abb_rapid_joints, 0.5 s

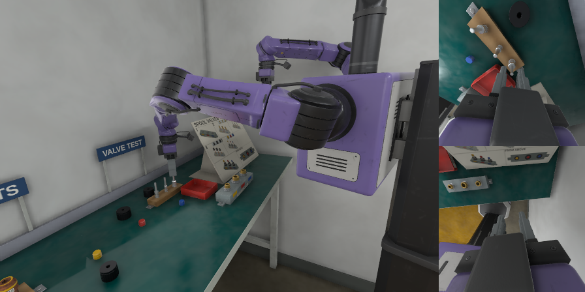R joints 138 43 66 100 -16 -117 67, 460 -180 347, 0 0 -100, 39 -92 0, 31. L joints 108 29 49 68 -39 -81 111, 618 241 87, 0 0 -100, 87 -50 0, 24. Torso joints 711. Base. Camera -122 651 419, 71 -65 -27, -68 -73 -5
T_ROB_R: MoveAbsJ [138.1,43.0,65.7,100.2,-16.3,-116.6,67.4], vmax, fine, tool0;
T_ROB_R: g_MoveTo 31.1;
T_ROB_L: MoveAbsJ [107.6,29.0,49.5,68.2,-39.0,-80.5,111.3], vmax, fine, tool0;
T_ROB_L: g_MoveTo 24.2;
Set_torso [710.7];
Set_base [0.0,0.0,0.0];

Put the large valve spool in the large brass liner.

T_ROB_L: MoveAbsJ [106.0,28.5,48.8,67.7,-40.1,-78.0,110.4], vmax, fine, tool0;
